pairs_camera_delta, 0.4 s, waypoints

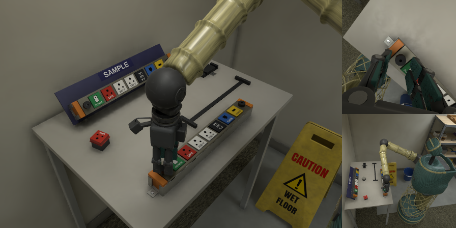R -14 122 735, -1 76 64, 23 -62 75, 40. Base. Camera 1523, 2 -76 -65

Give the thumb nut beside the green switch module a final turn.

position x=+0 y=+1 z=+4 rotation rx=+0.1 ry=-5.9 rz=-5.0 | base forward=+0 left=+0 turn_left=+0.0
